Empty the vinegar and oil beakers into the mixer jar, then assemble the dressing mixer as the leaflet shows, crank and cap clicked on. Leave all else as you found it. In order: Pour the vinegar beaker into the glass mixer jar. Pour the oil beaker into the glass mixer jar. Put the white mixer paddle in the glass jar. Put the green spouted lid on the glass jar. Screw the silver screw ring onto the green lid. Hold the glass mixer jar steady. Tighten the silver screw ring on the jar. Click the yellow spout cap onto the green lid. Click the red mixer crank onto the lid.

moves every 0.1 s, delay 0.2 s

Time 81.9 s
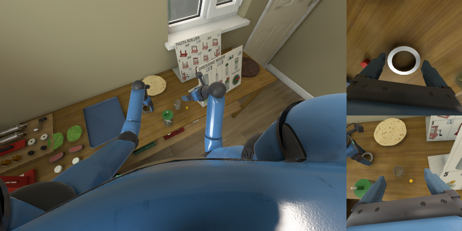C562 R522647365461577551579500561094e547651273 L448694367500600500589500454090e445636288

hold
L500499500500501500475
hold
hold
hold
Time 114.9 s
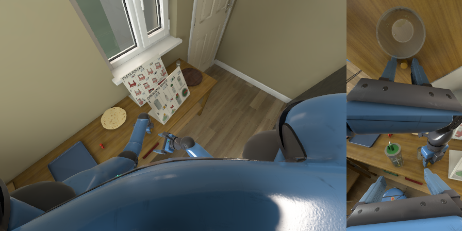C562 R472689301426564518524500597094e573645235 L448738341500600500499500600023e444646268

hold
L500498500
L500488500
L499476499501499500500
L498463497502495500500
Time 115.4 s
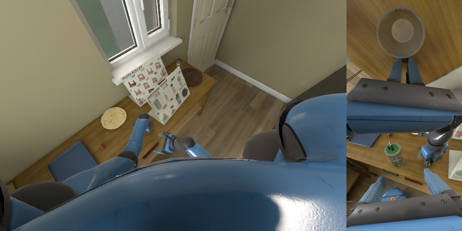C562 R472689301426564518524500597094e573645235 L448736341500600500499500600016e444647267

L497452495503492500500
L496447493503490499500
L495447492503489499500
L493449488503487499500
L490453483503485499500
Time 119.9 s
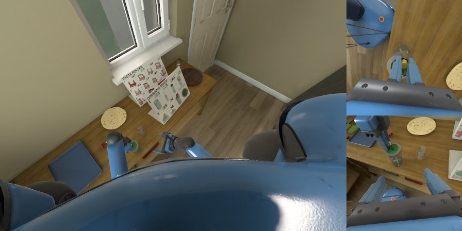C562 R472690301426564518524500597094e573645235 L423707297500600501420499560016e447651220

hold
L502504500
L502501500
hold
L501501499
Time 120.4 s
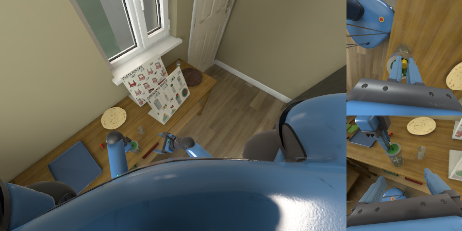C562 R472690301426564518524500597094e573645235 L423706296500600500420500560016e447651220

hold
hold
L501501500
hold
hold
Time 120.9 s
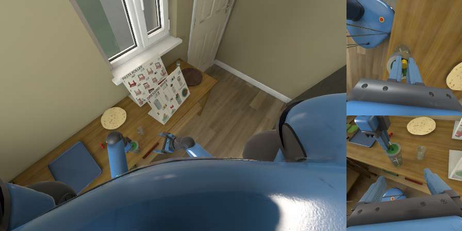C562 R472689301426564518524500597094e573645235 L423706296500600500420500560016e447651220

hold
hold
L500500500500500500500
hold
hold
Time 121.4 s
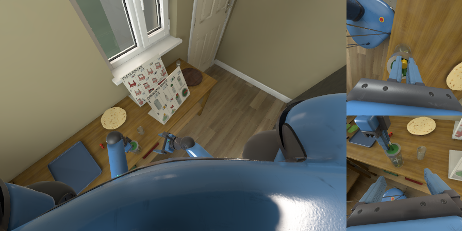C562 R472689301426564518524500597094e573645235 L423706296500600500420500560016e447651220

hold
L500500500500500500520
hold
hold
hold
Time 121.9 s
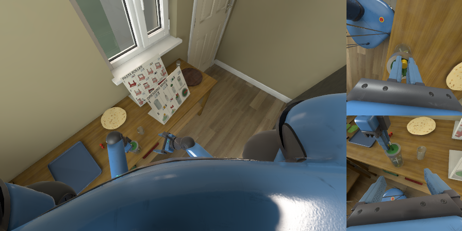C562 R472689301426564518524500597094e573645235 L423706296500600500420500560016e447651220

hold
hold
L501498500
L501489500
L499479500
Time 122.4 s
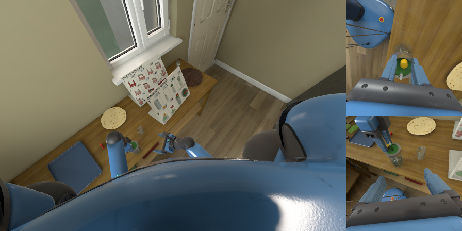C562 R472689301426564518524500597094e573645235 L423706296500600500420500560036e447651220

L493471501501496500500
L485469503503492501500
L477480506504488502500
L471493507505484502500
L469499508506483502500
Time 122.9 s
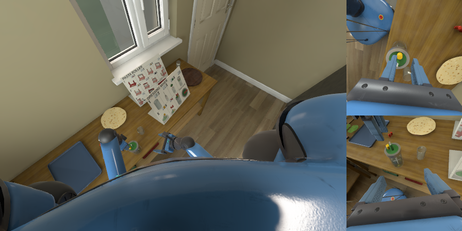C562 R472689301425564518524500597094e573645235 L417693297498600504414496551036e448651223

L469500507506483502500
L468500507505483502500
L468500507505482502500
L468500507504482501500
L468499507503482501500
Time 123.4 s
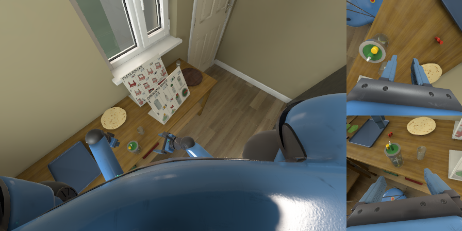C562 R472689301426564518524500597094e573645235 L399693301492599513402490519036e447652229

L468500507503482501500
L468502506502483500500
L469507506501483499500
L471512505500482498500
L472517505499482497500
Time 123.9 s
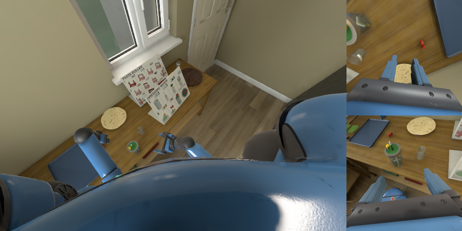C562 R472689301426564518524500597094e573645235 L382694305488598514402490485036e441652238

L474521505499482497500
L475525504498482496500
L476527503497483496500
L477529503498483496500
L477530503498483496500
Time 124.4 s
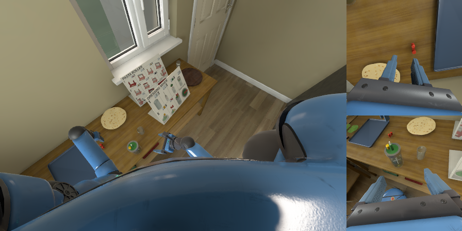C562 R472689301426564518524500597094e573645235 L367707308492599507412496453036e430651248

L477530504497483495500
L478529504497484495500
L483524503498487497500
L489517502499491498500
L494508501499495499500
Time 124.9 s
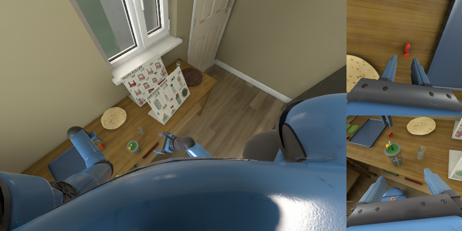C562 R472689301426564518524500597094e573645235 L356723309499600501430500429036e415645259

hold
hold
hold
hold
hold
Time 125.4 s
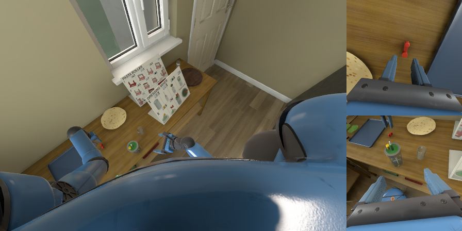C562 R472689301426564518524500597094e573645235 L354725310500600500433500426036e413644261

hold
hold
hold
hold
hold
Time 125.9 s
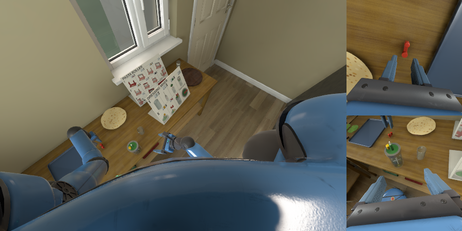C562 R472689301426564518524500597094e573645235 L354725310500600500433500426036e413644261

hold
hold
hold
hold
hold
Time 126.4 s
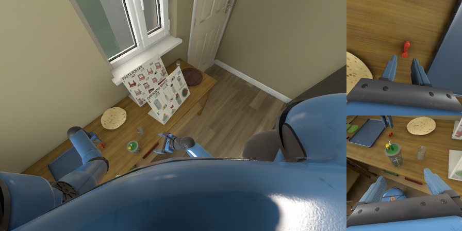C562 R472689301426564518524500597094e573645235 L354725310500600500433500426036e413644261

hold
hold
hold
hold
hold
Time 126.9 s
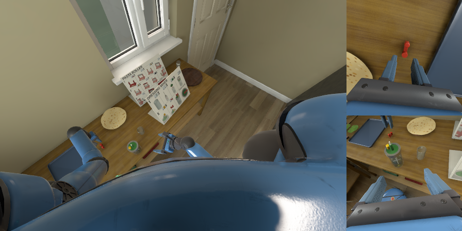C562 R472689301426564518524500597094e573645235 L354725310500600500433500426036e413644261

hold
hold
hold
hold
hold
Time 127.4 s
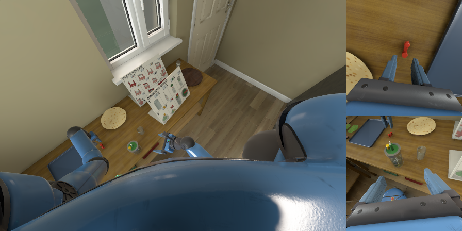C562 R472689301426564518524500597094e573645235 L354725310500600500433500426036e413644261

hold
hold
hold
hold
hold
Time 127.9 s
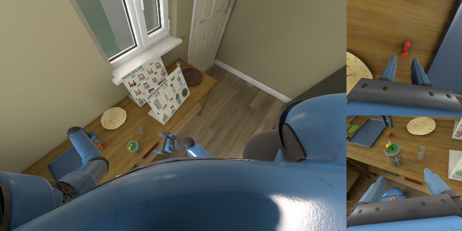C562 R472689301426564518524500597094e573645235 L354725310500600500433500426036e413644261

hold
hold
hold
hold
hold
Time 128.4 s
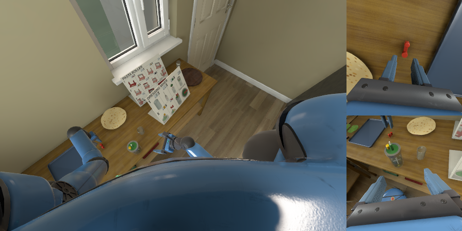C562 R472689301426564518524500597094e573645235 L354725310500600500433500426036e413644261

hold
hold
hold
L500517499
L499534499
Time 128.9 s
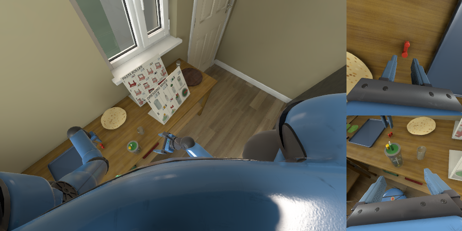C562 R472689301426564518524500597094e573645235 L354725310500600500433500426036e413644261

L499533499
L499523500
L499511500
L500503500
hold
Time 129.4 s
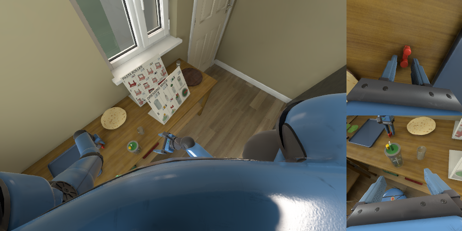C562 R472690301426564518524500597094e573645234 L354739309500600500433500426036e407640265

L501499500501499500464
hold
L500500500500500500500
hold
hold
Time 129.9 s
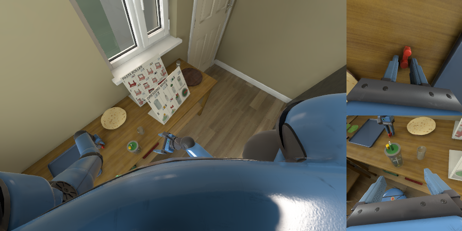C562 R472689301426564518524500597094e573645235 L354739310500600500434500425018e407640265

hold
L500498500
L500490500
L502480500
L508472499502500502500
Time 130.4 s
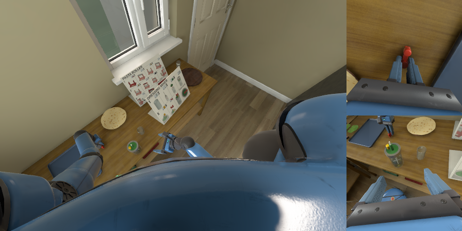C562 R472690301426564518524500597094e573645235 L353737310500600500434500425017e408641264

L514466498503500503500
L519462498504500504500
L522459498505500504500
L525458498505500504500
L527458498505500504500
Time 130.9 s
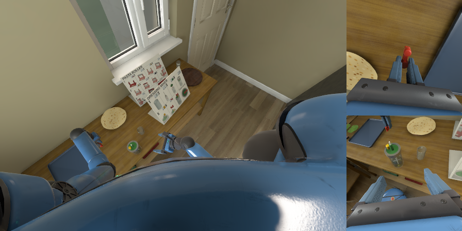C562 R472689301426564518524500597094e573645235 L361718309494600507434501425017e424649252

L531461497504500504500
L535465496
L540470495501500501500
L544476495500500499500
L547483494498500498500
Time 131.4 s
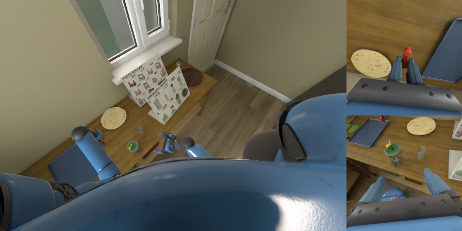C562 R472690301426564518524500597094e573645235 L379698307487598513434501425017e439652240

L549489493497500497500
L551493492496500495500
L551495492495500494500
L551496493495501495500
L552497493495501495500
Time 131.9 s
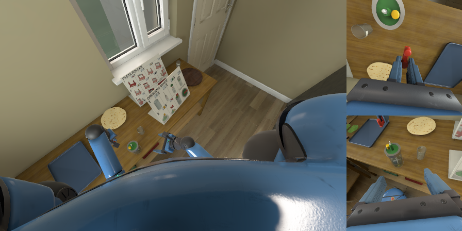C562 R472689301426564518524500597094e573645235 L406691303493599507434501425017e445652230

L546497493496500495500
L534497495497500496500
L521499496498500497500
L509500498
L502500500
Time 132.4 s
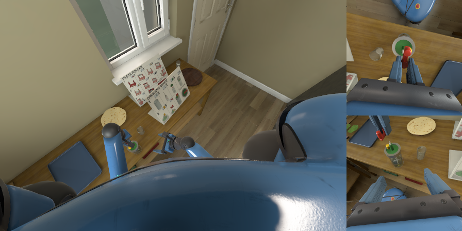C562 R472689301426564518524500597094e573645235 L426689300499600501434500425017e445652225

hold
hold
hold
L500507500
L499514500
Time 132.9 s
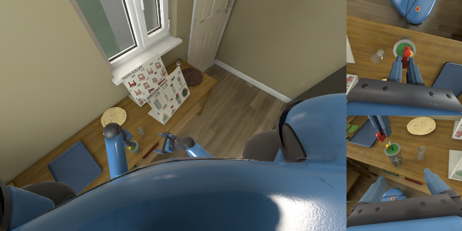C562 R472689301426564518524500597094e573645235 L427690300500600501434500425017e445652225

L499515499
L500513499
L500510500
L500507500
L500507500
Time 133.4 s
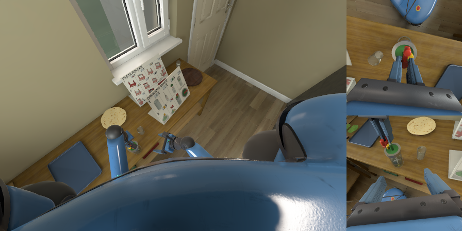C562 R472689301426564518524500597094e573645235 L427697300500600501434500425017e445651223

L500507500
L500504500
hold
hold
hold
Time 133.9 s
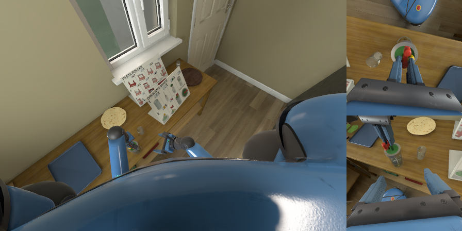C562 R472689301426564518524500597094e573645235 L427699300500600501434500425017e445651223

L500505500
L500510500
L500512499
L500517499
L499519500
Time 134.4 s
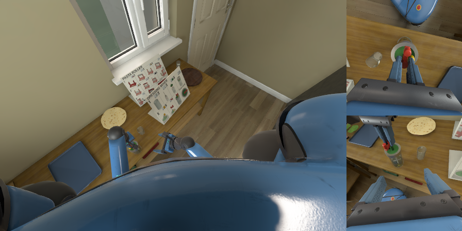C562 R472690301425564518524500597094e572645235 L426701301499600501434501425017e445651224

L499519500
L500515500499500499500
L500512499
L500506499
L500500499
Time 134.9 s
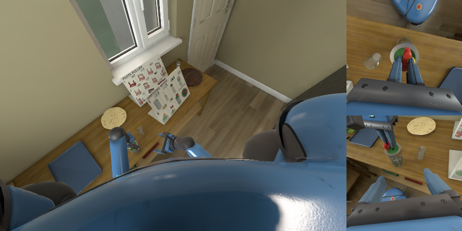C562 R472690302425564518524500597094e572645236 L426703301499600501434500425017e445651224

L500498500
hold
hold
hold
hold
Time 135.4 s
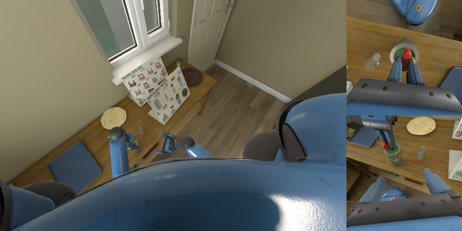C562 R472689301426564518524500597094e573645235 L427702300500600500434500425017e445651223

hold
L499500500500500500525
hold
hold
hold
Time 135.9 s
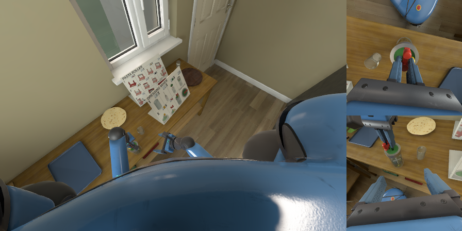C562 R472689301426564518524500597094e573645235 L427702300500600500434500425020e446651222

hold
hold
hold
L500493500
L500484500
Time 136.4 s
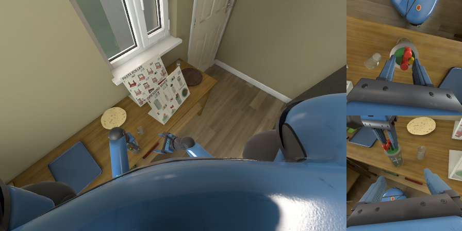C562 R472689301426564518524500597094e573645235 L427702300500600500434500425042e445651223

L499471501502500501500
L496460501506500501500
L484461498509500502500
L468470495511500503500
L466480494509500503500
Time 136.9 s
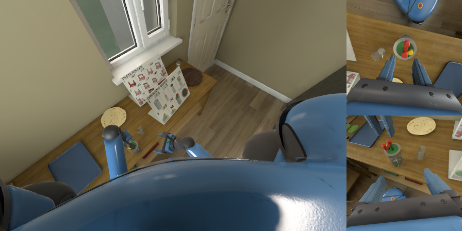C562 R472689301425564518524500597094e573645235 L424686300498600509433505426042e446651222

L473487495507500502500
L484493497
hold
hold
hold
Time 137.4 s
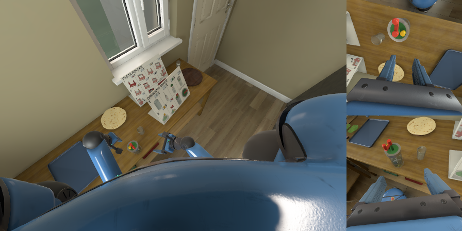C562 R472689301426564518524500597094e573645235 L412680298496598519433512427042e450651221

hold
hold
hold
hold
hold
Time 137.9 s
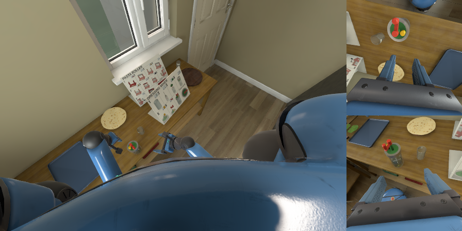C562 R472689301426564518524500597094e573645235 L412680298495598519433511427042e450651221

hold
hold
hold
hold
hold
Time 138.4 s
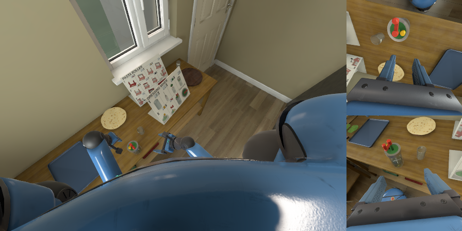C562 R472689301426564518524500597094e573645235 L412680298495598519433511427042e450651221

hold
hold
hold
hold
hold
